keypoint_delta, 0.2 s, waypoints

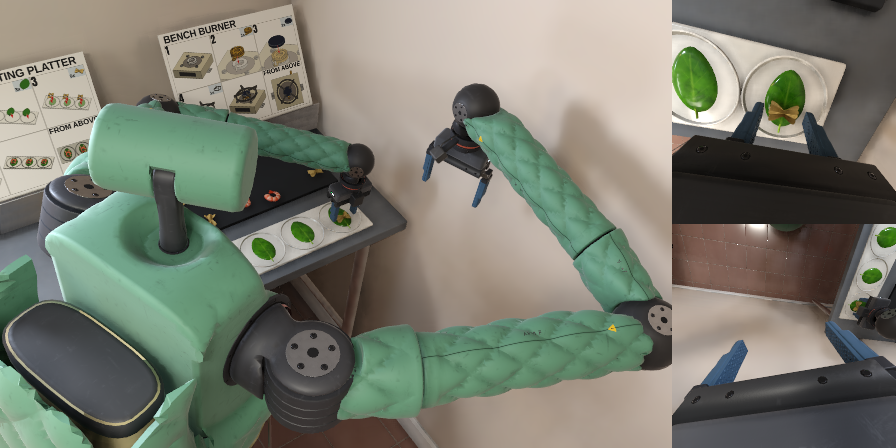R 342 950 1058, 0 100 0, -82 0 58, 110. L 157 1328 1341, -6 99 9, 83 0 55, 55. Base. Camera 1365, 7 71 70, 99 -10 0

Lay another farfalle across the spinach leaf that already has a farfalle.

R500500500500500500500500500 L494482513501499500500499501 B500500500
